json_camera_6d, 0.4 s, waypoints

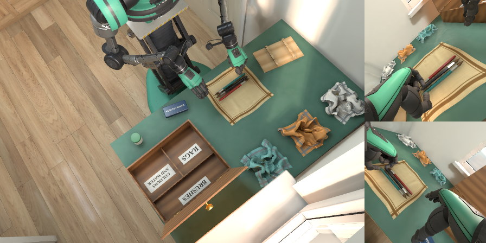R 66 -165 1422, 12 34 93, 78 54 -30, 96, tips 15 -12 123, 21 106 124, 4 106 125, -13 107 122, -28 104 102. L 259 -256 1493, 13 33 93, -50 -79 35, 6, tips 18 -31 107, 18 -62 108, 6 -43 74, -10 -40 65, -22 -40 59. Base. Camera 2203, -12 -33 -93
{"right": {"position": [0.066, -0.165, 1.422], "rotation": [0.610, -0.766, 0.202, 0.783, 0.543, -0.304], "gripper": 0.096, "thumb": [0.015, -0.012, 0.123], "index": [0.021, 0.106, 0.124], "middle": [0.004, 0.106, 0.125], "ring": [-0.013, 0.107, 0.122], "little": [-0.028, 0.104, 0.102]}, "left": {"position": [0.259, -0.256, 1.493], "rotation": [-0.857, 0.512, -0.060, -0.498, -0.792, 0.353], "gripper": 0.006, "thumb": [0.018, -0.031, 0.107], "index": [0.018, -0.062, 0.108], "middle": [0.006, -0.043, 0.074], "ring": [-0.010, -0.040, 0.065], "little": [-0.022, -0.040, 0.059]}, "base": [0.000, 0.000, 0.000]}

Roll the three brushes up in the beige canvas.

{"right": {"position": [0.110, -0.192, 1.473], "rotation": [0.659, -0.729, 0.186, 0.743, 0.591, -0.314], "gripper": 0.096, "thumb": [0.015, -0.012, 0.123], "index": [0.021, 0.106, 0.124], "middle": [0.004, 0.106, 0.125], "ring": [-0.013, 0.107, 0.122], "little": [-0.028, 0.104, 0.102]}, "left": {"position": [0.282, -0.314, 1.510], "rotation": [-0.904, 0.428, -0.017, -0.406, -0.843, 0.354], "gripper": 0.006, "thumb": [0.018, -0.031, 0.107], "index": [0.018, -0.062, 0.108], "middle": [0.006, -0.044, 0.073], "ring": [-0.010, -0.041, 0.065], "little": [-0.021, -0.039, 0.059]}, "base": [0.000, 0.000, 0.000]}
